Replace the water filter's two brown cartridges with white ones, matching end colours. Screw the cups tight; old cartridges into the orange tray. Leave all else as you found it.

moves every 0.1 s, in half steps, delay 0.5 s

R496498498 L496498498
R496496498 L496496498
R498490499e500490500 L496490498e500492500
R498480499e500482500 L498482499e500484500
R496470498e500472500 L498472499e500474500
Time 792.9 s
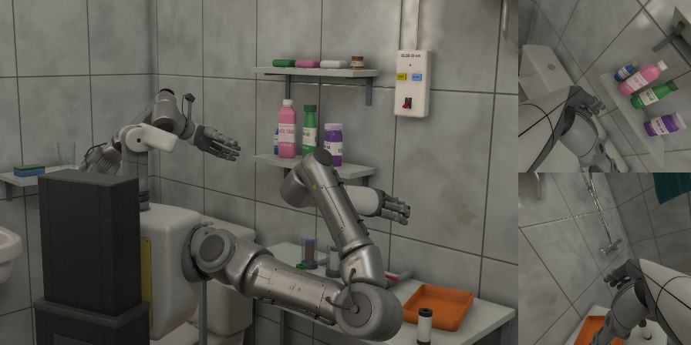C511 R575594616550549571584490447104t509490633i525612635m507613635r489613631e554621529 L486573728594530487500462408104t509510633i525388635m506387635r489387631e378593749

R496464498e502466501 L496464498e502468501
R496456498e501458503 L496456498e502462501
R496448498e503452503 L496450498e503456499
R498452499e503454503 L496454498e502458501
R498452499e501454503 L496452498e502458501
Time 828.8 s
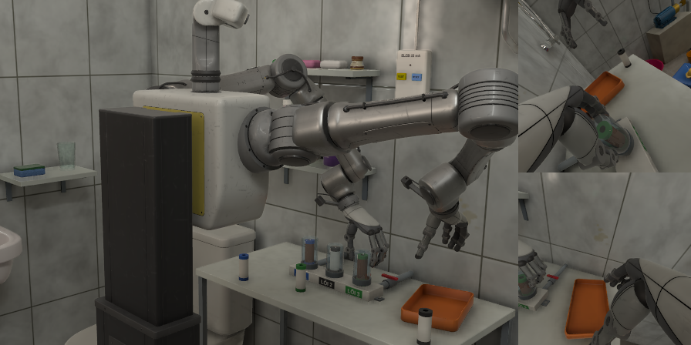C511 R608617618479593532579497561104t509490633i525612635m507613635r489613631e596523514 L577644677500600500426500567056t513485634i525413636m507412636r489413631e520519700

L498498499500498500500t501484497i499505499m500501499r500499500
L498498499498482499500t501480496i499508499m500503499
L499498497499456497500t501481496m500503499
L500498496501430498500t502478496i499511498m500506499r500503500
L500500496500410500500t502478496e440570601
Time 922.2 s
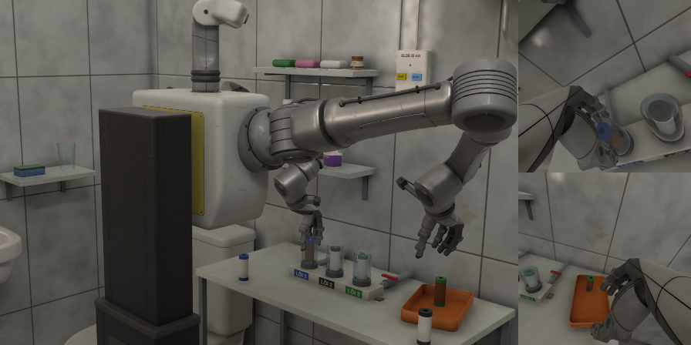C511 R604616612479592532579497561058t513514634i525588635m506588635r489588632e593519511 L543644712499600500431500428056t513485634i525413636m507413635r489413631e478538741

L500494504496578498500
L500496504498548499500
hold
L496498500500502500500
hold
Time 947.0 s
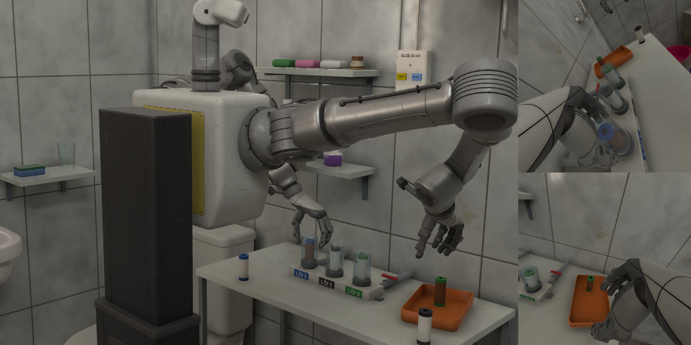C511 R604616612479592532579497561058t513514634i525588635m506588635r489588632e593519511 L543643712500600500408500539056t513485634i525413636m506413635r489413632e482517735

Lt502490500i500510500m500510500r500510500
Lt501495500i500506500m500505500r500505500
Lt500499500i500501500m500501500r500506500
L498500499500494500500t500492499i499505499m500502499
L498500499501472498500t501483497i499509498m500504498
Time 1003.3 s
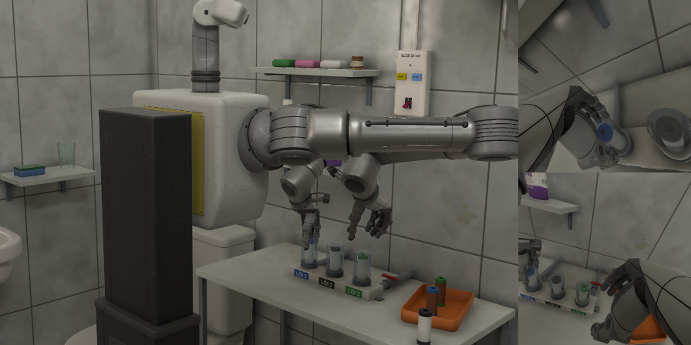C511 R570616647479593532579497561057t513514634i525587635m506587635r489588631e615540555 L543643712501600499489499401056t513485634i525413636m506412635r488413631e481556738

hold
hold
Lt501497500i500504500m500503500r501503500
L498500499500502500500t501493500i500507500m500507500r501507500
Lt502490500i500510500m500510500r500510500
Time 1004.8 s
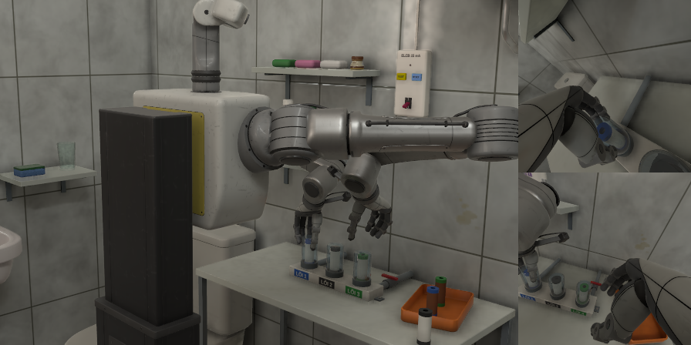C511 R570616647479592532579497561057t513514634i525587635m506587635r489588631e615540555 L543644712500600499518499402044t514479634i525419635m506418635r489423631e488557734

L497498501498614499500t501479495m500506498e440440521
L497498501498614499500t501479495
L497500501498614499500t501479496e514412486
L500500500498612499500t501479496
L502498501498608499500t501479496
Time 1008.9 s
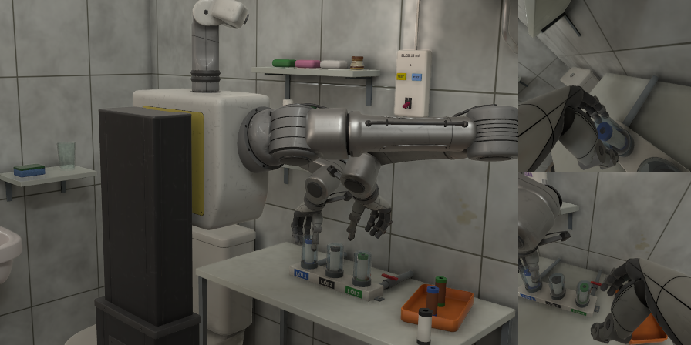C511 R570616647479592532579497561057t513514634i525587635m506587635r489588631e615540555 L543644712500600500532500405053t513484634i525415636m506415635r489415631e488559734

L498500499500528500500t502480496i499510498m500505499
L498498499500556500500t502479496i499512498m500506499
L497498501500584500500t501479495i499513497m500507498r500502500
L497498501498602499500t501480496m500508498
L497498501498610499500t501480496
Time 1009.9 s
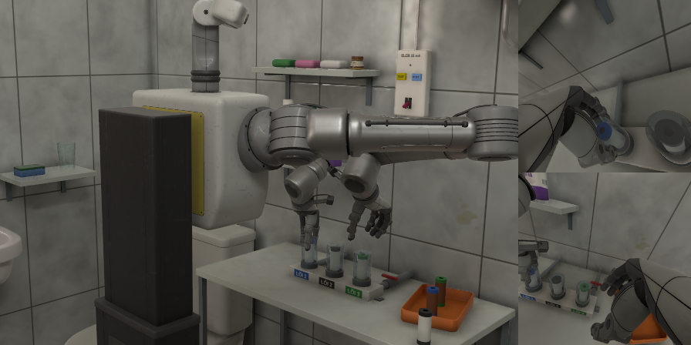C511 R570616647479592532579497561057t513514634i525587635m506587635r489588631e615540555 L543644712499600500466500406044t514480634i525420635m506419635r489425631e482551738

L500500500496612498500t501479496
L502498501498610499500t501479496
L499498502498594499500t501479496
L499498502499574502500t501479496
L499498502499542502500t501479495
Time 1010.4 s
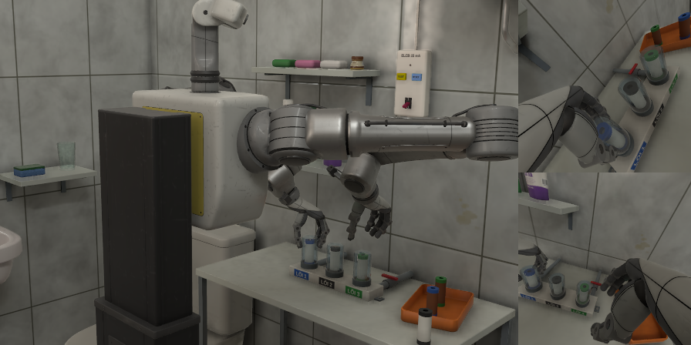C511 R569616647479593532579497561057t513514634i525587635m506587635r489588631e615540555 L543644712499600501400499492044t514480634i525420635m507419635r489426631e469530743

Lt501479495
L499498502500502500500t501479495
Lt501479495m500507498
L500498500t501480496
Lt501485497i499510498m500506498
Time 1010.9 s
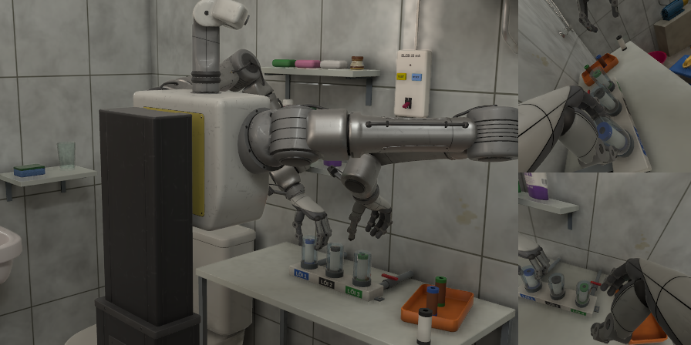C511 R570616647479592532579497561057t513514634i525587635m506587635r489588631e615540555 L543644712500600500420500560044t514480634i525420636m507419635r489426631e487516732

Lt500495500i500503500m500502500
L500498500500498500500t500500499i500499500m500499500
Lt500501500r500499500
L498498499500494500500i500499500m500499500r500498500
L498498499500472500500i500499500m500498500
L498500499500444500500t500502500i500496500m500496500r500496500
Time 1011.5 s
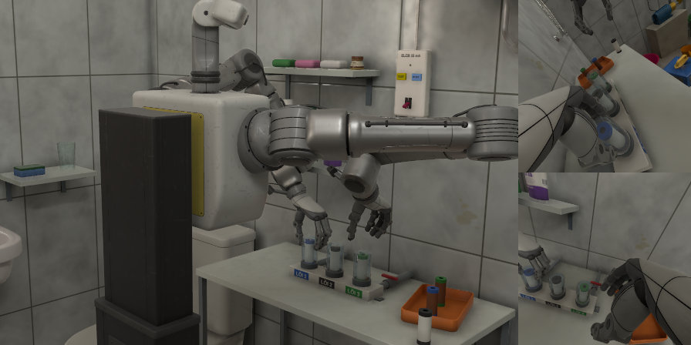C511 R570616647479593532579497561057t513514634i525587635m506587635r489588631e615540555 L543644712500600500422500562044t514480634i525420636m507419635r489426631e490516730

L499500497501416498500t499504500i500494500m500495500r500492500
L497500497501398498500m500497500r500490500e381594575
L492498499500390500500r500492500
L497496503501386498500i499500500e449612529
L499498502501386498500t500499500
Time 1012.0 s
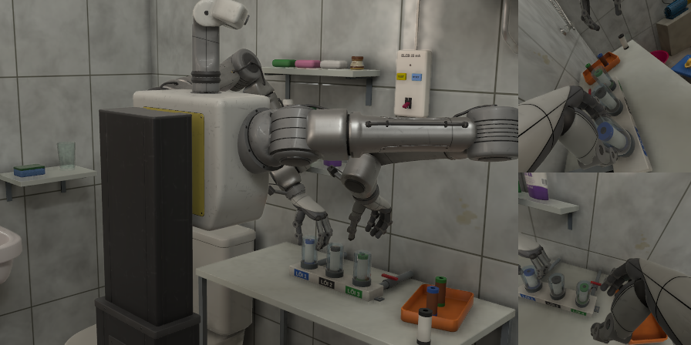C511 R570616647479592532579497561057t513514634i525587635m506587635r489588631e615540555 L543644712500600500414500550049t513483634i525418636m507417635r489424631e488516731

L503498497501386498500
L502500496503386499500
L499500497502386501500
L497498497502386501500
L497498497502390501500
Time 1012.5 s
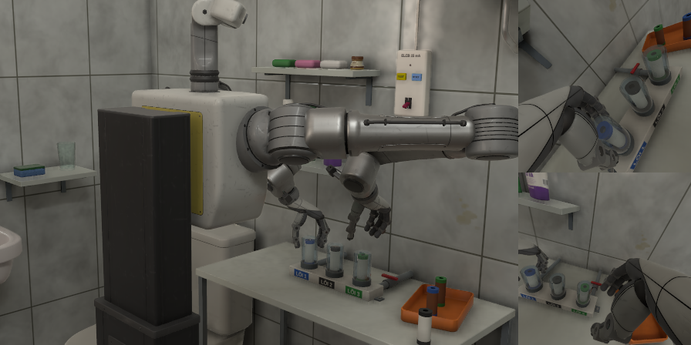C511 R569616647479593532579497561057t513514634i525587635m506587635r489588631e615540555 L543644712499600499413499450057t513486634i525413636m507413635r489413631e467541745

L499500497502404501500e556542464
L499502497502426501500e552516467
L499500497502458501500
hold
hold
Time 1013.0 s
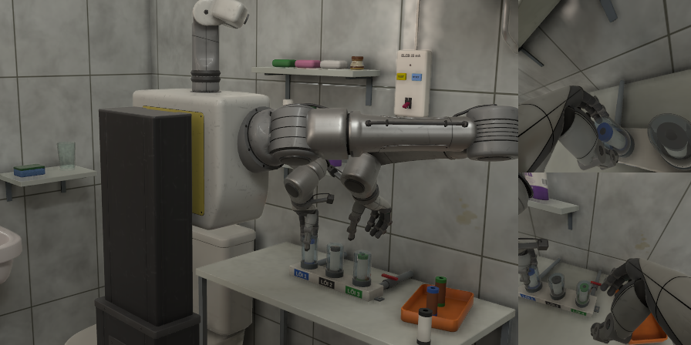C511 R570616647479593532579497561057t513514634i525587635m506587635r489588631e615540555 L543644712500600499488499401056t513485634i524413636m507413635r489413631e479555739

hold
L498498499500500500500
hold
Lt501496500i500504500m500504500r500503500
Lt501493500i500507500m500507500r500507500
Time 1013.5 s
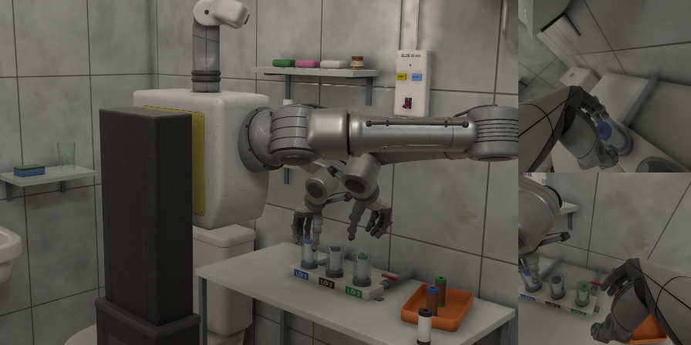C511 R570616647479592532579497561057t513514634i525587635m506587635r489588631e615540555 L543644712500600500532500405056t513485634i524413636m507413635r489413631e488560733

L497498501500502500500t502490500i500510500m500510500r500510500
Lt501496500i500506500m500505500r500505500
Li500503499m500501499r500505500
Lt501489498i500506498m500502498
L499500497500516500500t501481496i499510497m500504498
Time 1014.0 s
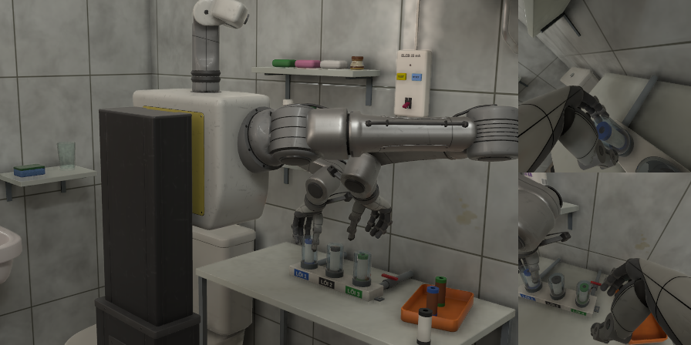C511 R570616647479592532579497561057t513514634i525587635m506587635r489588631e615540555 L543644712500600500532500405050t513482634i524417636m507416635r489416631e489560733

L498498499500542500500t502479496i499511498m500505499
L497498501500570500500t501480496i499513498m500507499r500501500
L497498501501594498500t501481496
L497498501501608498500t501481496
L497498501500614500500t501480496
L497498501498614499500t501480496
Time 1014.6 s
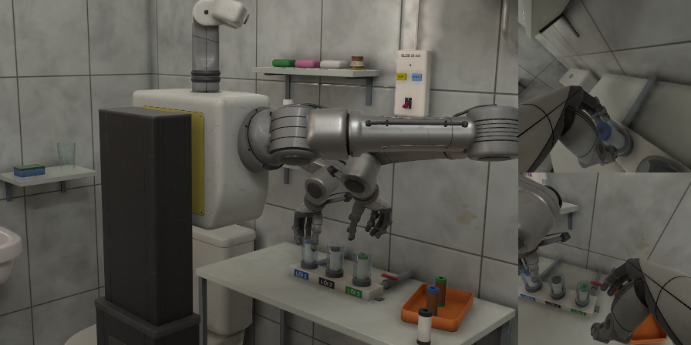C511 R570616647479592532579497561057t513514634i525587635m506587635r489588631e615540555 L543644712500600500528500404044t514479634i525419635m507418635r489424631e488559734

L497498501498614499500t501480496
L497498501498614499500t501480496e455434514
L498500499498614499500t501480496
L500500500498612499500t501480496e546402471
L500498500499612497500t501480496
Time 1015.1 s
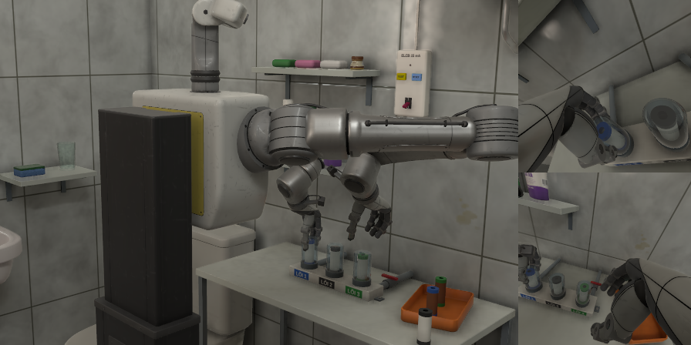C511 R570616647479592532579497561057t513514634i525587635m506587635r489588631e615540555 L543644712500600500447500415044t514479634i525420635m507419635r489425631e477547741

L501496503498602499500t501480496i499511498
L501496503499584502500t501479496
L499498502499558502500t501480496
L499498502499528502500t501479496
Lt501479496
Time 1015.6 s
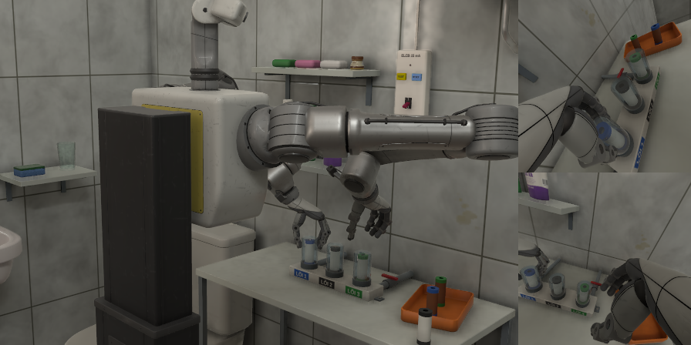C511 R569616647479593532579497561057t513514634i525587635m506587635r489588631e615540555 L543645712500600500400500502044t514480634i525420635m506419635r489425631e471528742

Lt501480496
Lt501480496
Lt501480496
Lt501485497i499509498m500505499
Lt500495500i499503500m500502500
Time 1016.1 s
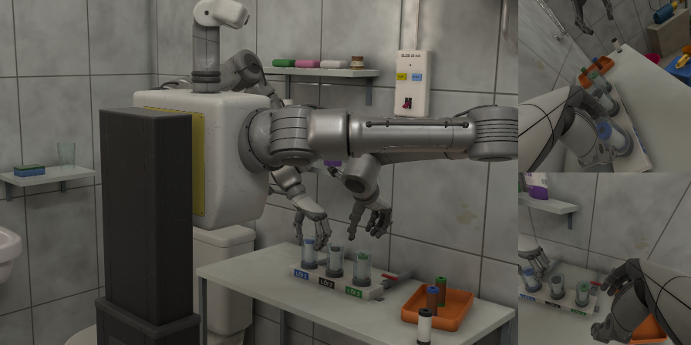C511 R570616647479592532579497561057t513514634i525587635m506587635r489588631e615540555 L543644712500600500422500562044t514480634i525420636m507419635r489425631e489516731

L500498500t500501500i500499500m500499500
L500498500501498498500r500499500
L500498500501494498500i500499500m500499500r500498500
L498498499500474500500t500500499i500499500m500499500
L498498499500448500500t500502500i500497500m500497500r500496500
L499500497500422500500t499505500i500494500m500494500r500492500
L497500497500406500500i500495500m500496500r500490500e392582568
L494500498500398500500e393610562
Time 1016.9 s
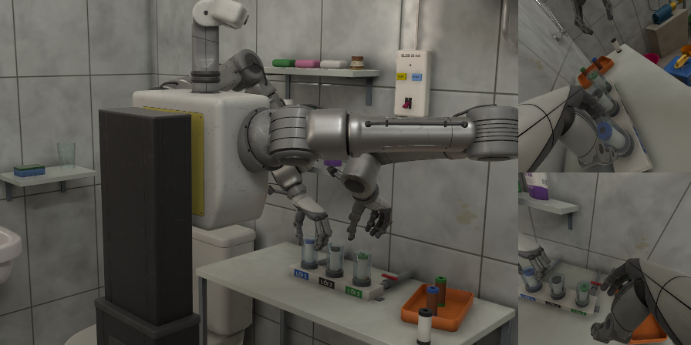C511 R570616647479592532579497561057t513514634i525587635m506587635r489588631e615540555 L543644712500600500421500561047t513482634i526418636m507418635r489424631e489516731

L495498502501396498500t500499500i499500500e433612537
L497496501501394498500
L500496500501394498500e525574493
L501502498503394499500
L502500496503396499500
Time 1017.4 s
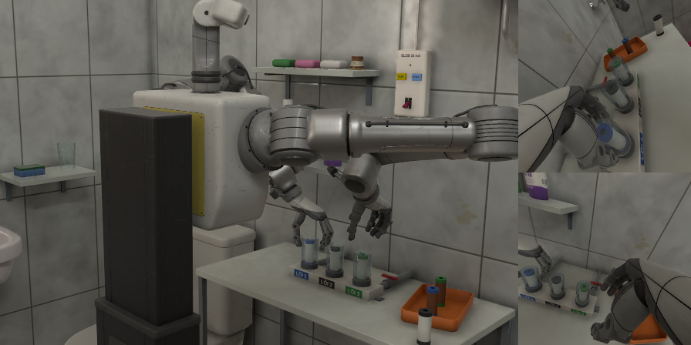C511 R570616647479592532579497561057t513514634i525587635m506587635r489588631e615540555 L544644711499600500401499514057t513486634i525413636m507413636r489416631e475524740

L500498496503396499500
L499500497502398501500
L499500497502412501500
L499500497502432501500
L496500498502460501500
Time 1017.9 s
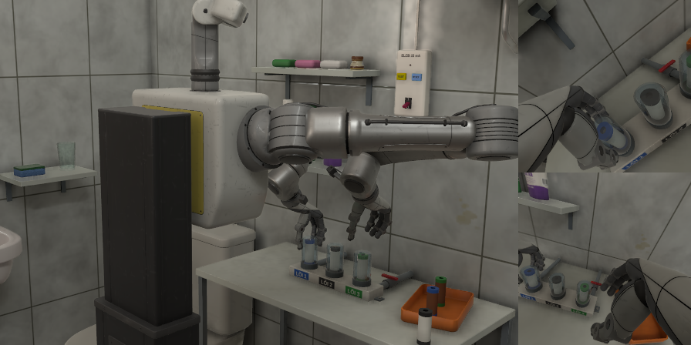C511 R570616647479593532579497561057t513514634i525587635m506587635r489588631e615540555 L543644712500600499431499427056t513485634i525413636m507413636r489413631e471546744

hold
hold
hold
hold
Lt501496500i500503500m500504500r500503500
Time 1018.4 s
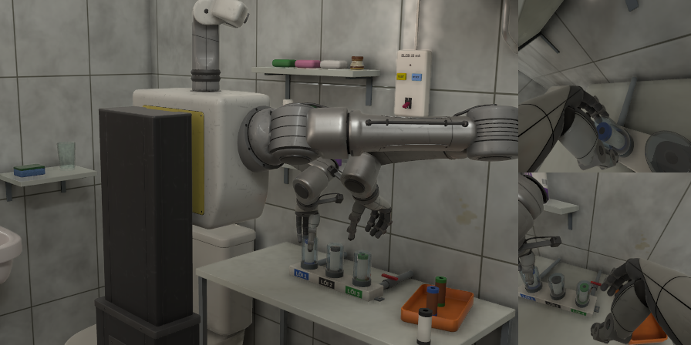C511 R570616647479593532579497561057t513514634i525587635m506587635r489588631e615540555 L543644712500600500511500401056t513485634i525413636m507413636r489413631e485560736

Lt501493500i500507500m500507500r500507500
Lt502490500i500510500m500510500r500510500
L498498499t501496500i500506500m500505500r500505500
L498498499500502500500i500502499m500501499r500505500
L498498499500506500500t501489498i500506498m500503498
L498498499500528500500t501481496i499510498m500505498
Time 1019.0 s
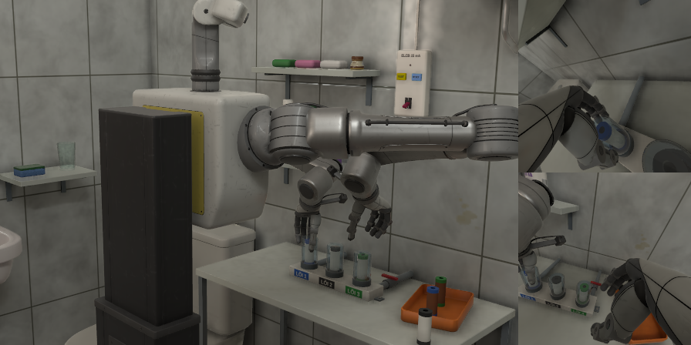C511 R570616647479592532579497561057t513514634i525587635m506587635r489588631e615540555 L543644712500600500513500401055t513485634i524414636m507414636r489413631e485560735

L498498499500554500500t501480496i499511498m500506499
L497498501500580500500t501480496i499512498m500507499r500501500
L497498501500600500500t501480496r500502500
L497498501498610499500t501480496m500507498
L497498501498612499500t501480496
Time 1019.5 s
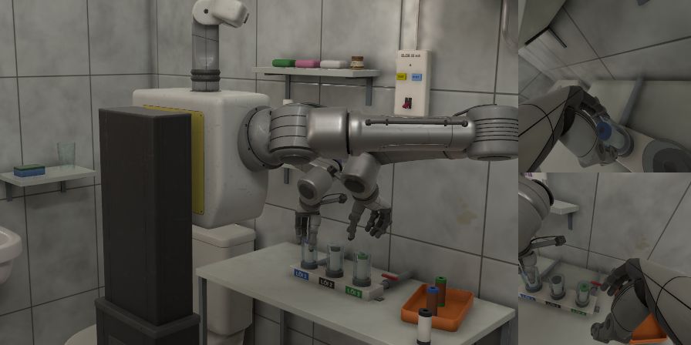C511 R570616647479592532579497561057t513514634i525587635m506587635r489588631e615540555 L543644712500600500509500400045t514480634i525419635m507419635r489423631e484558736

L494498504500612500500t501480496m501508498
L493498508501608498500t501480496i499508499r500502500e455434514
R497498501500500500500 L495498507499594497500t501480495i499509498
R497498501 L497498507498576499500t501480495r500502500
L500498506498544499500t501480496
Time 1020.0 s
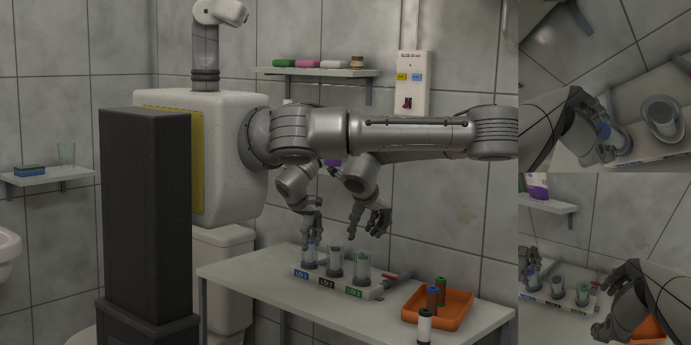C511 R570616647479592532579497561057t513514634i525587635m506587635r489588631e615540555 L544644711499600500442500419043t514479634i524420635m506419636r489425631e474549742

Lt500480496i500511498r500499500
Lt500479496m501507498
Lt500479496
L498498504500502500500t501475494i499514497m501508498r500501500
Lt503461487i498522494m500513496r500503499
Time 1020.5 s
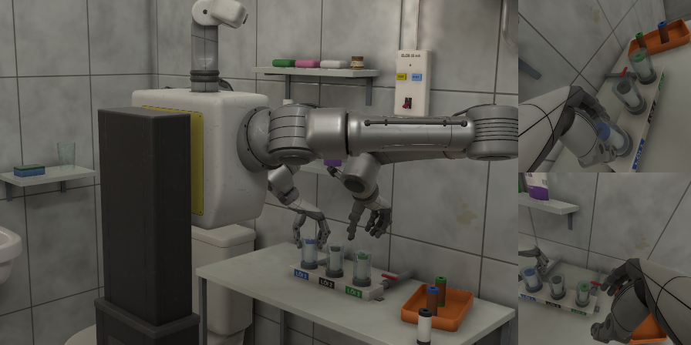C511 R569616647479592532579497561057t513514634i525587635m506587635r489588631e615540555 L543644711500600501400500495044t514480634i524420635m506419635r489427631e467532744

Lt504455483i498526492m500515495r500504499
L501498503500504500500t504454482i498527492m500516495r500505499
L501498503500508500500t504455482
L502498501500526500500t504455482r500501500
L502498501500548500500t504455482r500497501
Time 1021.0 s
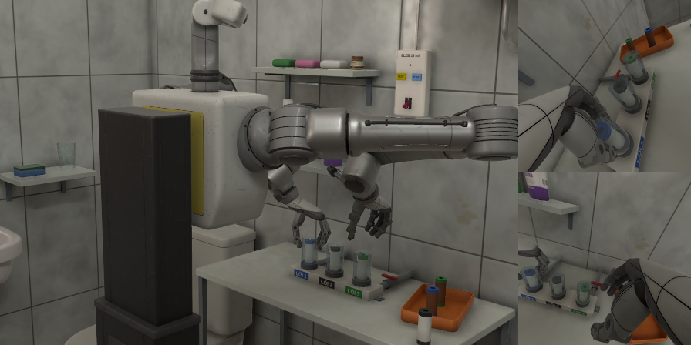C511 R570616647479592532579497561057t513514634i525587635m506587635r489588631e615540555 L543644711500600500400500498043t514479634i525420635m506419635r489426631e467531744

L502498501500560500500t504455483r500495501
L502498501500562500500t504456483i497528492r500497501
L500498496499554502500t504456483r500502499
L497496492499540502500t504455482i498529491m502512496r500506498
L496496490500524500500t503456482i499530491r500504499
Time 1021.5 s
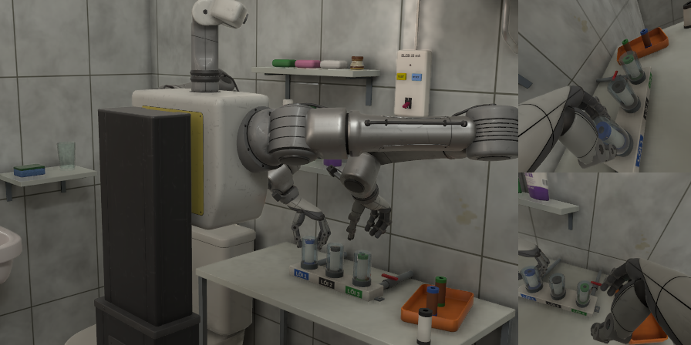C511 R569616647479592532579497561057t513514634i525587635m506587635r489588631e615540555 L543644712500600500400500506042t514478634i525420635m506419635r489430630e470529743

Lt503456483m502510497r500501500
Lt503457483i499531491r500496501
Lt503457483r500495501
L495498485497508501500t502458483r500497501
L493498484497520501500t502458483r500504499
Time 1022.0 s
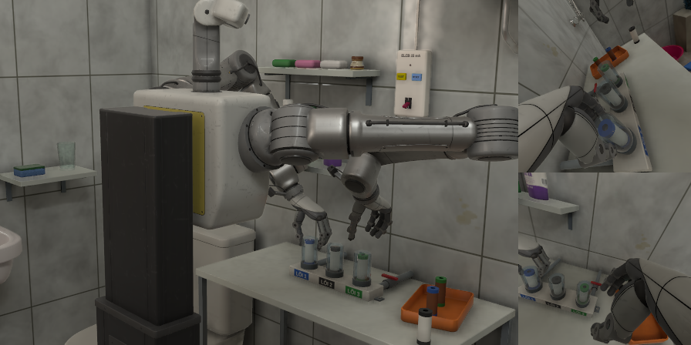C511 R570616647479592532579497561057t513514634i525587635m506587635r489588631e615540555 L544644714500600501412500547039t514477634i523419636m505424635r489429630e486517733

L493498484499530502500t502457483r500506499
L493498484499526502500t505457483i499530492m501510496r500503499
Lt505458483i499530491m501510496r500496501
Lt505458483
Lt505458483
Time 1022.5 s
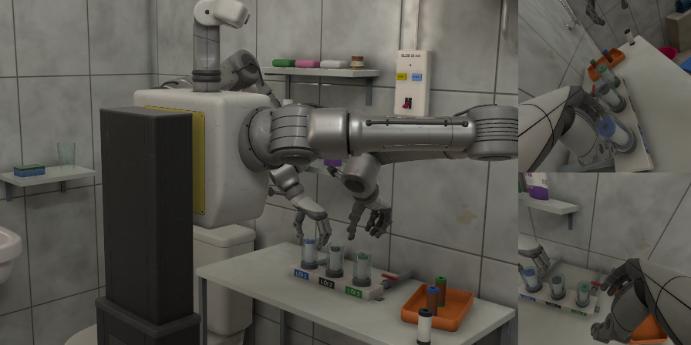C511 R570616647479592532579497561057t513514634i525587635m506587635r489588631e615540555 L544644714501600501414500551038t514476633i524418636m505424635r489427631e488516732

Lt503468489i500523494m501507497r500501500
Lt501489498i500508499m501503499
L492496482t500501500i501500500m500499500
L492494482i501500500r500499500
Li501499500m501500500
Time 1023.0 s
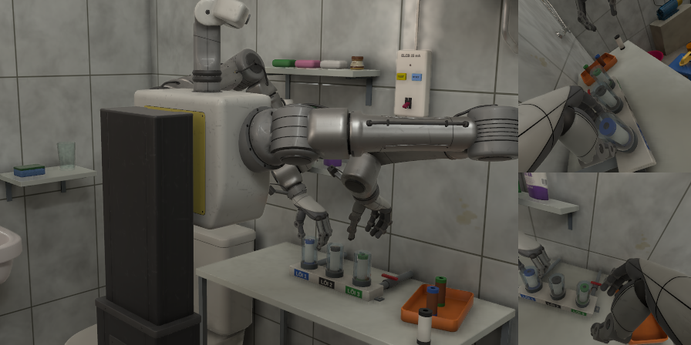C511 R570616647479592532579497561057t513514634i525587635m506587635r489588631e615540555 L544644714500600501420500560037t514475633i523418636m504425635r489428631e490516730

L495496491t500498499m501501499r500498500
L498494495t500499499i499497500m501499499r500497500
L497484497t499504499i500494500m501495499r500491500
L497468497t499507500i501491500m502491499r500486500
L499444497t498511500i501490500m503487499r500485500
L495426496500498500500t498510501i501489500m502488500r500486500
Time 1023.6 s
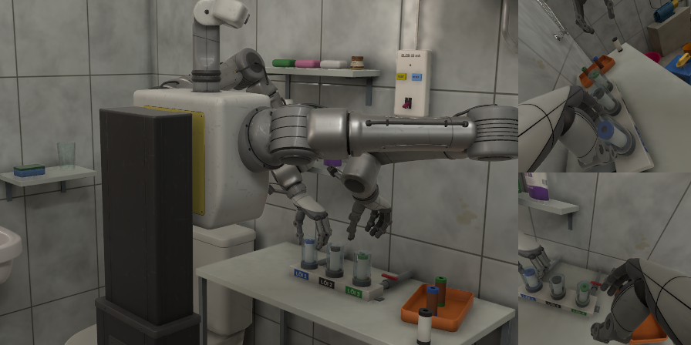C511 R570616647479592532579497561057t513514634i525587635m506587635r489588631e615540555 L543644712500600501421500562045t514480634i524417636m504421636r489428631e491515730

L477418488500492500500t498510500i501489499m501490500r500487500
L455422477500484500500t499509500i501490499m500491500r500488500
L433440464500478500500t499506500m500494501
L420460457497474501500i500498500
L420470457497474501500i500501500m500499500
